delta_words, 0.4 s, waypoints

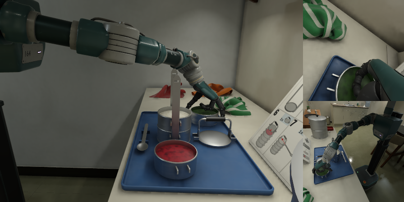R 214 287 747, -13 99 4, 97 14 -20, 83, tips 16 -24 118, 19 31 85, 4 118 123, -14 115 118, -18 33 81. Camera 325, 0 30 95, 100 1 0

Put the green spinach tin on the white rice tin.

R right 1 near 1 tipaway 0 close 12t500509504i500500500m500488503r501489503l501500501
